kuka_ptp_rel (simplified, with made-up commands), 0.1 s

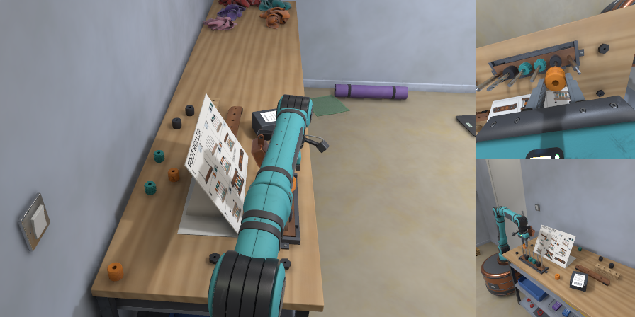R joints 81 11 79 0 90 -99, 168 -702 1031, 0 0 -100, -31 95 0, 38. Base. Camera -80 284 1824, 31 -75 -58, -92 -38 0

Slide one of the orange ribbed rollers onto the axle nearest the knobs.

PTP_REL {A1 0.00, A2 -0.10, A3 2.07, A4 0.00, A5 -1.97, A6 -0.01}
GRIP(0.2)
